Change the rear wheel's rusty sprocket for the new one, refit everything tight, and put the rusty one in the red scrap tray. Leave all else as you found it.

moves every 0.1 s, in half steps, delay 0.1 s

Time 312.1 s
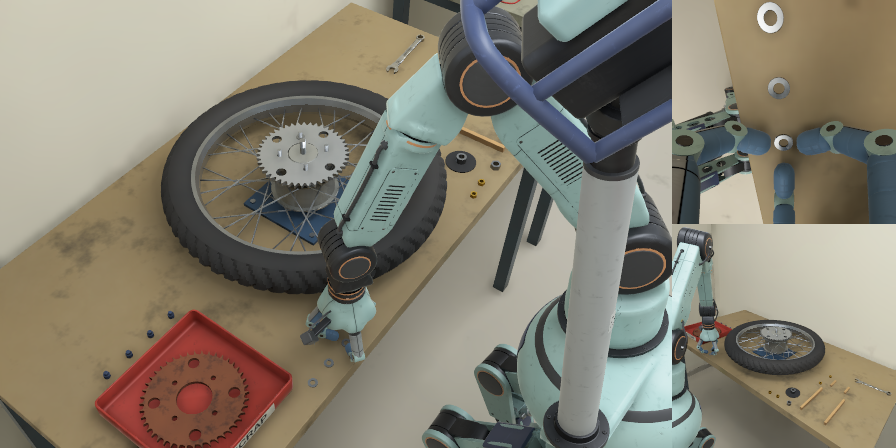C549 R503770419500600500469500595025t500479632i518510632m483510632e542630428

R500508500
Rt500500501i500501501m499500501
hold
Rt500499501
Rt500504501i496498501m503498501
hold
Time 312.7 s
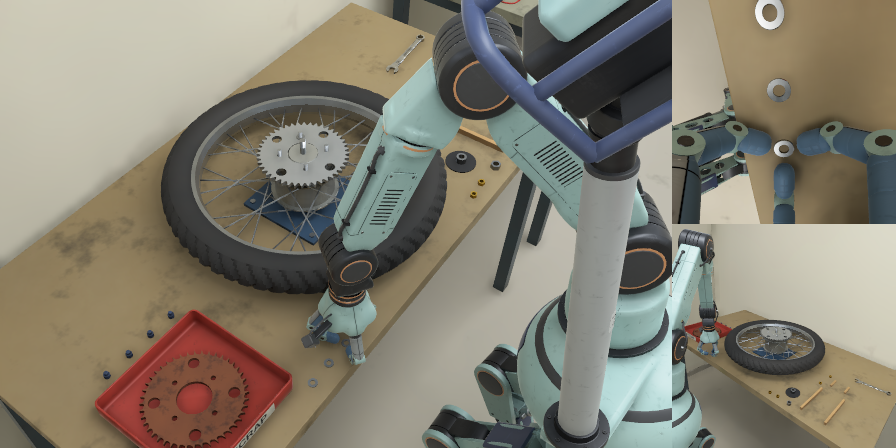C549 R503771419500600500469500595025t500480632i518510632m482510632e540631428

Rt500504500m504498500
Rt500504500i496497500m504498500
Rt500504500i496497500m504498500
Ri496498500m504498500
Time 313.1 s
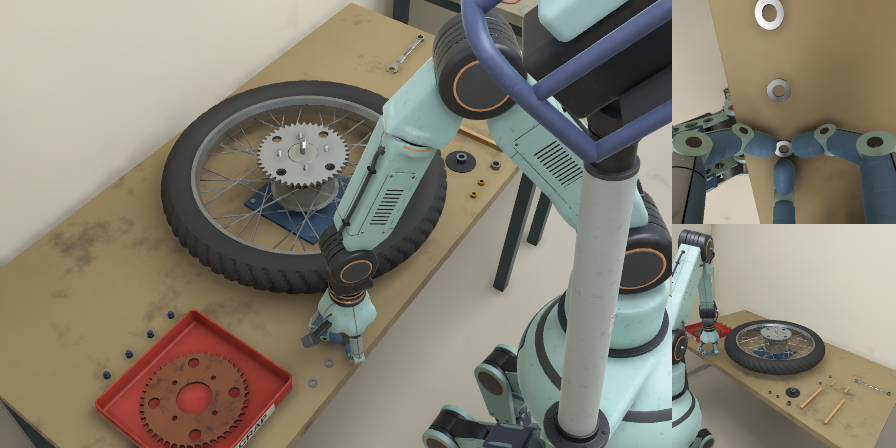C549 R503771419500600500469500595014t500485632i513507632m487508632e540631428

Rt500504500i496498500m504498500
Rt500500499i499499499m501499499
Rt500502498i496498497m504498497
Rm504497497
hold
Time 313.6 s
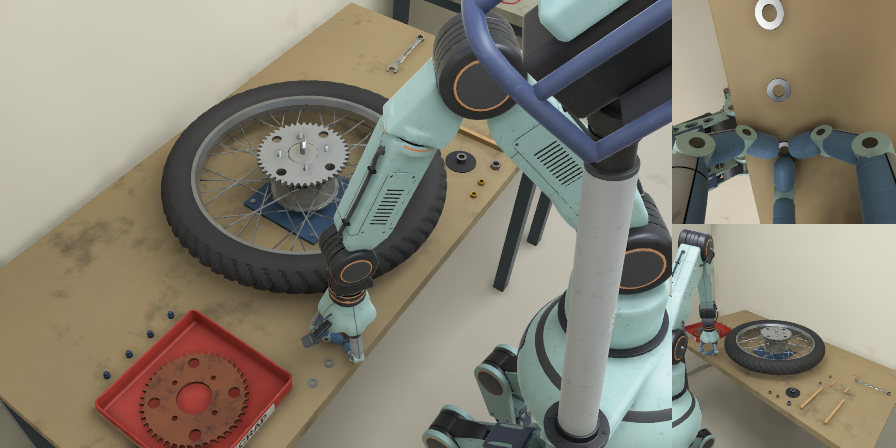C549 R503771419500600500469500595011t500487632i511506632m488507632e540631428

hold
R499476504
R497446510500502500500
R497422521
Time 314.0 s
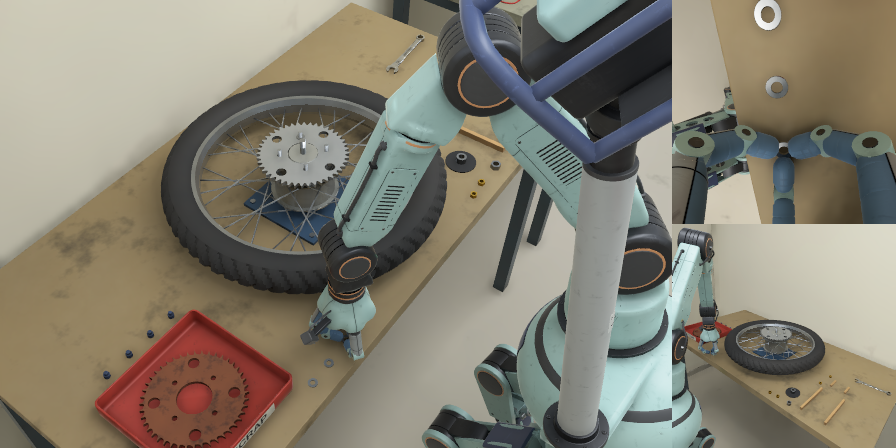C549 R502768420500600500469500595011t500486632i511506632m488507632e542630428

R494408529500500500500
R492400533500498500500
R493394535
R491394539
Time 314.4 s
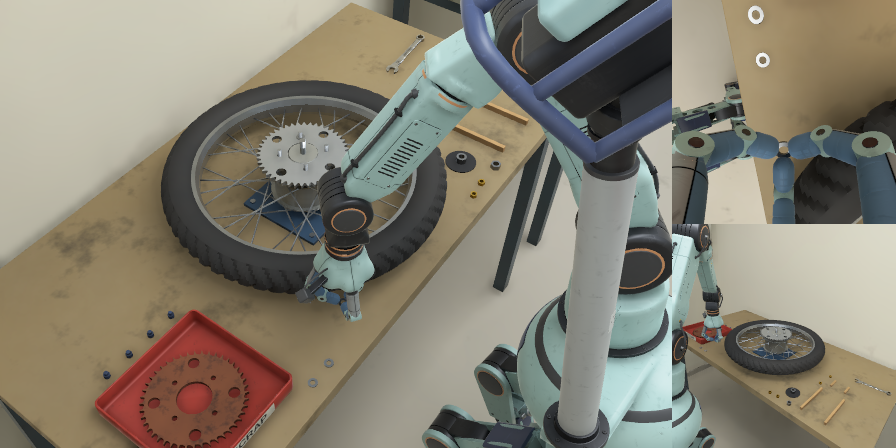C549 R501747426499600500469500595011t500486632i511506632m488507632e556620430

R490400546
R484420565502504498500
R479444585502508498500
R477474600500512498500
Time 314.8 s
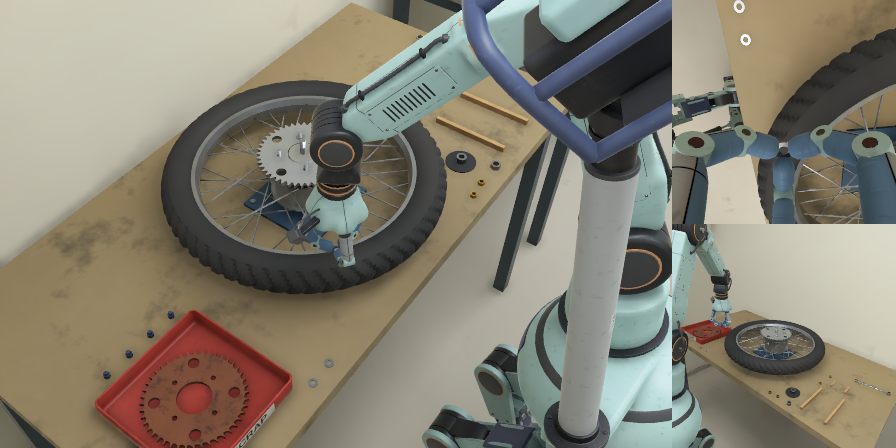C549 R498728438500600500471500596011t500486632i511506632m488507632e568615432

R474496606500514500500
R474508610502512500500
R474510608502510500500
R473508604502508500500
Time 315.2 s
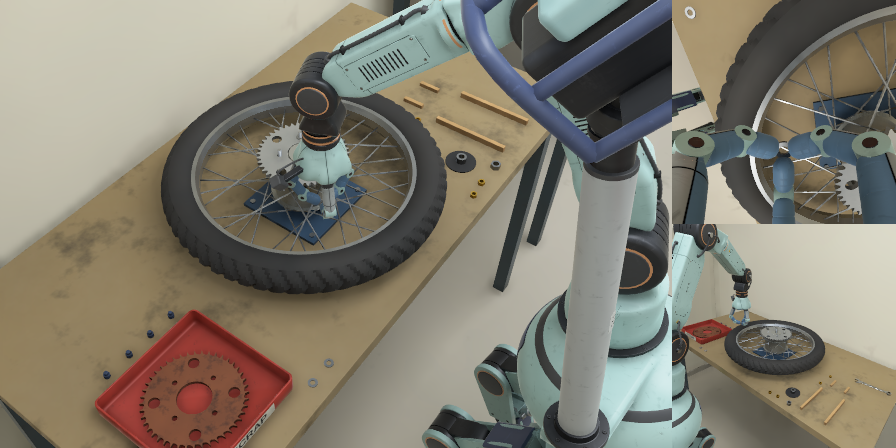C549 R492726461500600499479501598011t500486632i511506632m488507632e564618438

R475508602502506500500
R480508591502504502500
R482508579m505498497
R485508567502502500500
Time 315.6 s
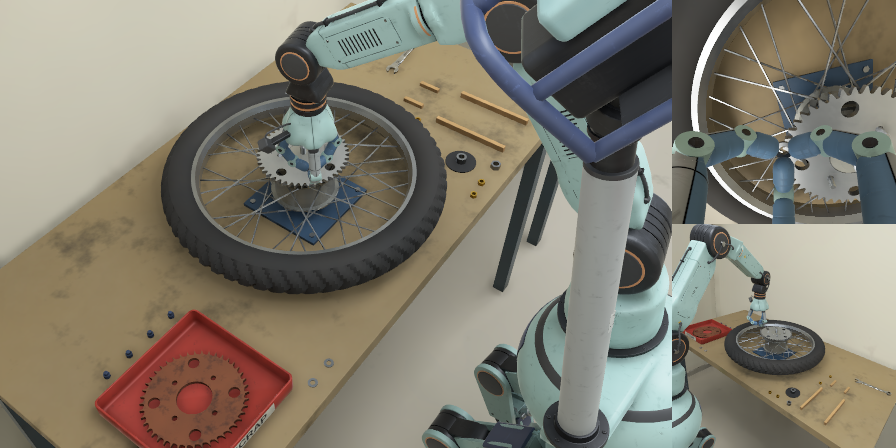C549 R487728483500600499484501599011t500486632i511506632m488507632e556624446

R487508552502502500500
R491512536502502500500
R495516521502502500500
R497510510
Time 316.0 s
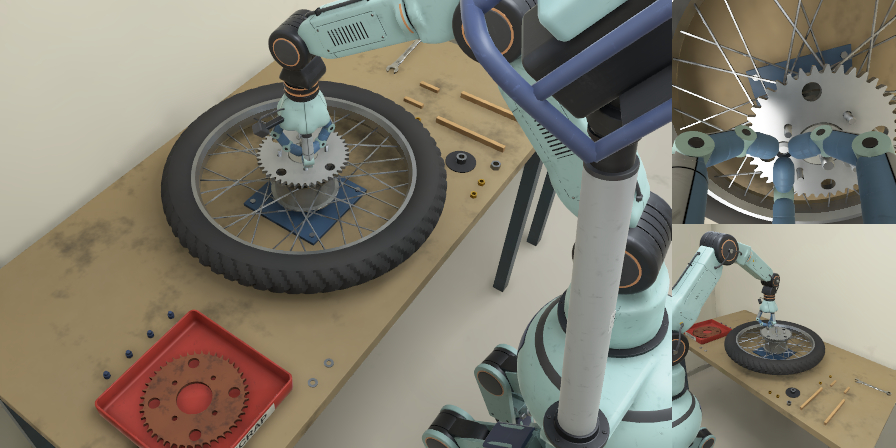C549 R484730493500600500485500599011t500486632i511506632m488507632e551630452

hold
R500500500
hold
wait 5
R498512498
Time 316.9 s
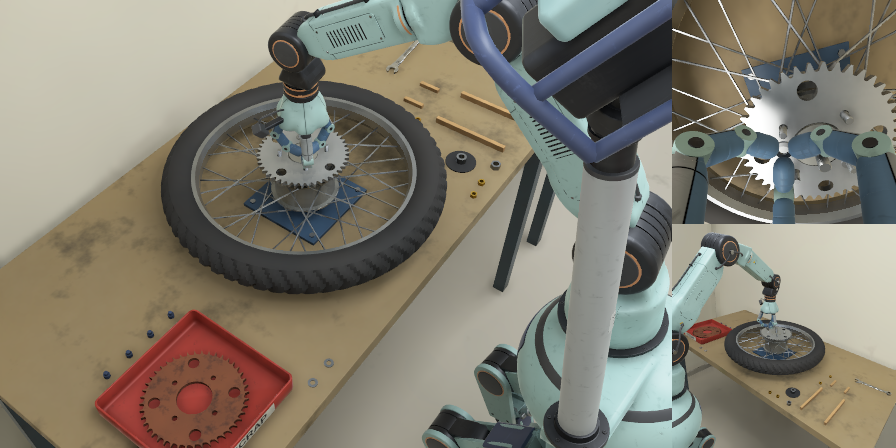C549 R484731494500600500485500599011t500486632i511506632m488507632e551631453

R498522498
R500520498
R502514500
R500510500
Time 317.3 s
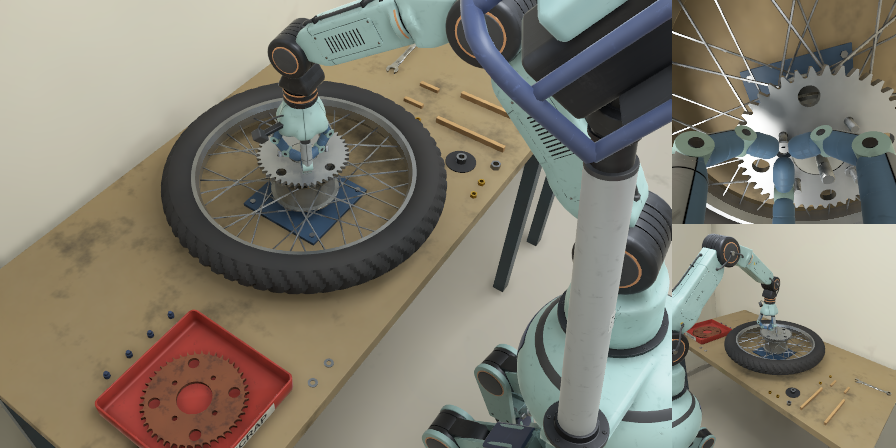C549 R484734493500600500485500599011t500486632i511506632m488507632e550632453

R500508500
R500506500
R500506500
hold
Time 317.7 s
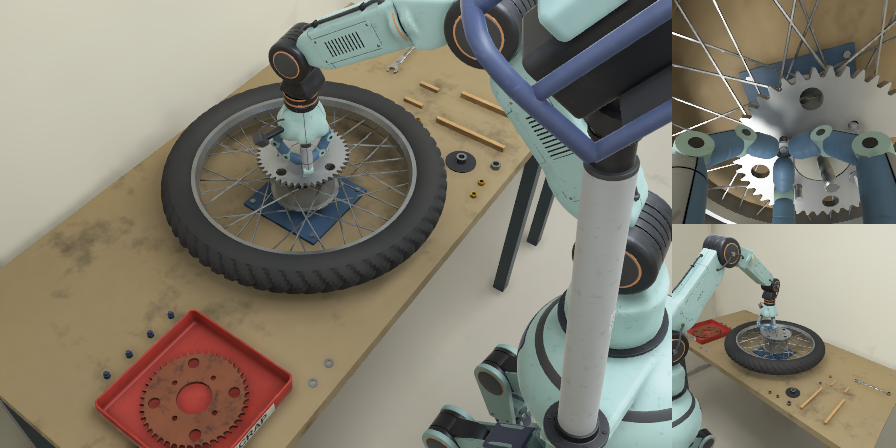C549 R484736493500600500485500599011t500486632i511506632m488507632e549632454

hold
Rt500502499i497498498
hold
R498502500i497497498m506498496
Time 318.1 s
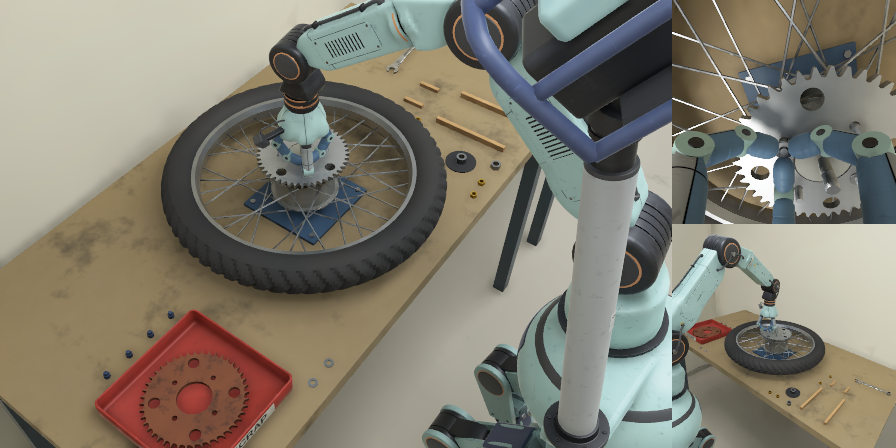C549 R484737493500600500485500599011t500486632i511506632m488507632e549632454

R498508500
R500512500
R498514500
R498510500i497498498m504498497
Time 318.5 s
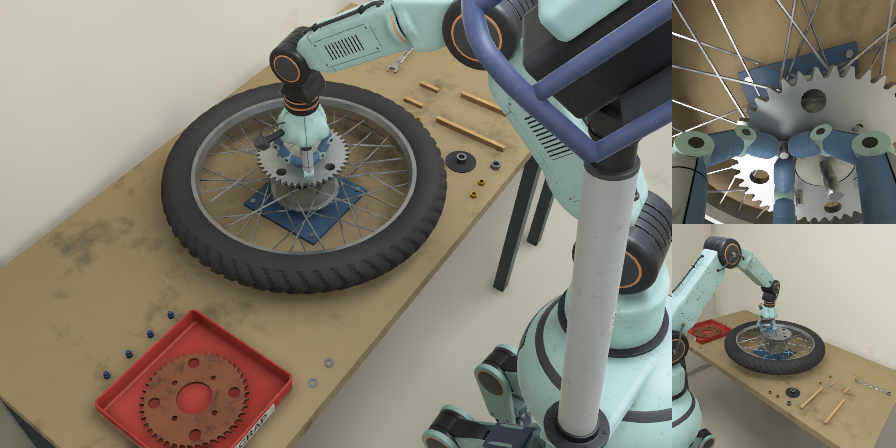C549 R484738493500600500485500599011t500486632i512506632m488507632e549633454

Rt500501499i497499498m504498498
Rt500502499
R500502498i496499498m504497497
hold
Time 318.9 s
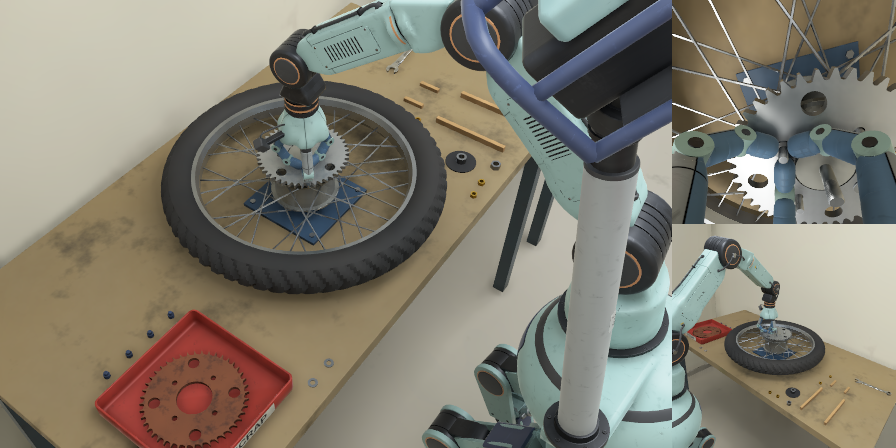C549 R484739494500600500485500599011t500486632i512506632m488508632e548633454

Rt500501499i498499499m503498498
Rt500501500i499500500m501499500
Rt500499500i501500500m499501500
Rt500496500i503502500m497502500
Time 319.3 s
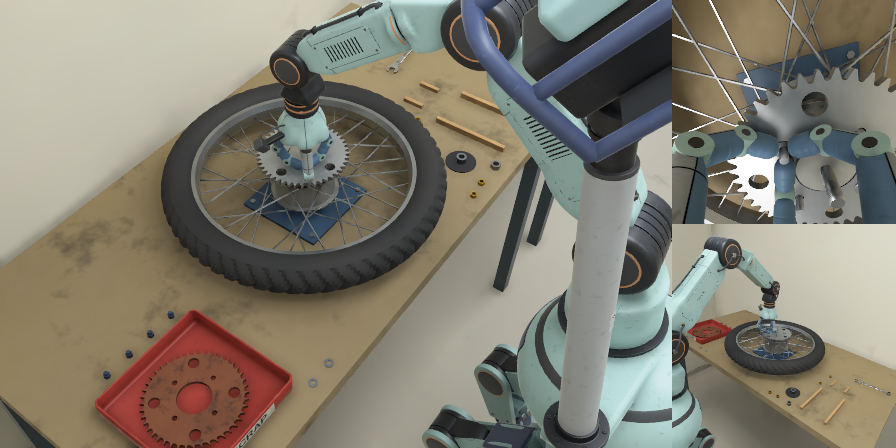C549 R484739493500600500485500599011t500486632i512506633m488508632e548633454

Rt500494500i505503500m495503500
Rt500494500i506504500
Rm496502500
hold
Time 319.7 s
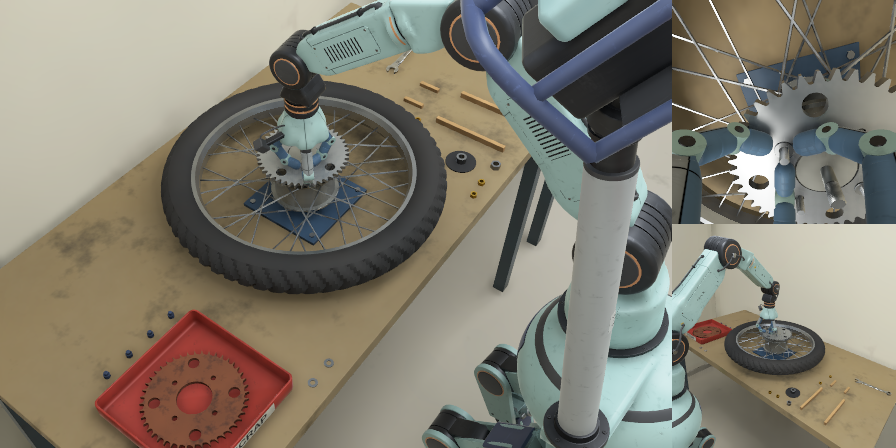C549 R484739493500600500485500599022t500480632i516509632m484510632e548633454

R500496500
R500472500m499500500
R499446496
R503436475500502500500
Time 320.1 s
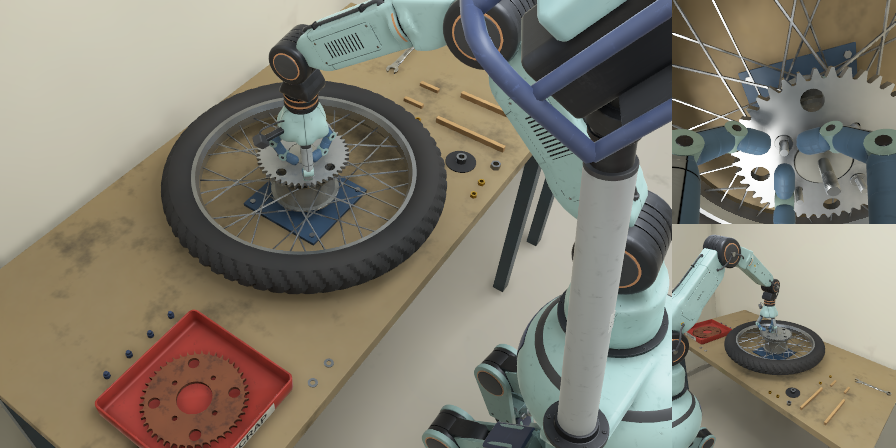C549 R484735493500600500485500599026t500479632i518510632m482511632e549632454

R507440449500504500500
R509462418
R513486395498500500500
R513498385
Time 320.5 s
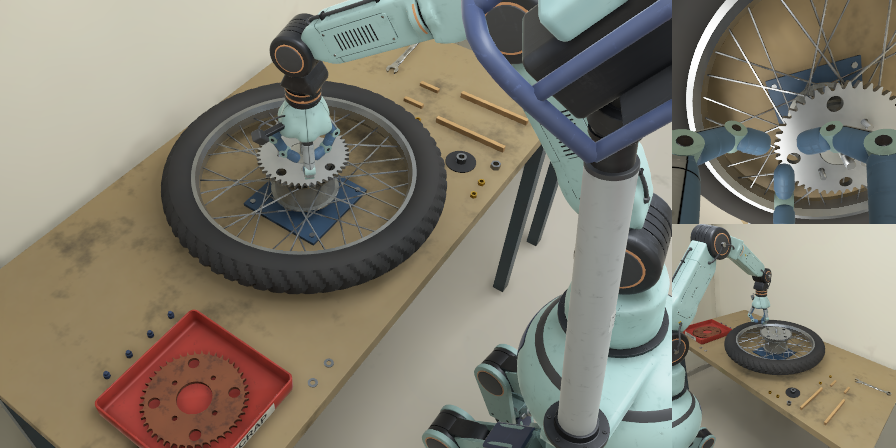C549 R486725480500600501487499599026t500479632i518510632m482511632e555625447

R513502383498498500500
R513506385500496500500
R513514387500496500500
R512534394498496500500
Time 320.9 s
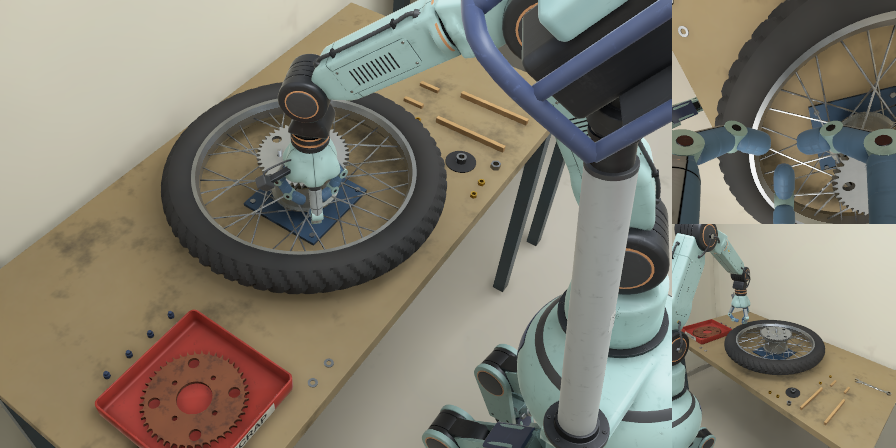C549 R489726454500600501485499599026t500479632i518510632m482511632e561619438

R511554402
R510570410
R509576416498498500500
R510578420498494500500
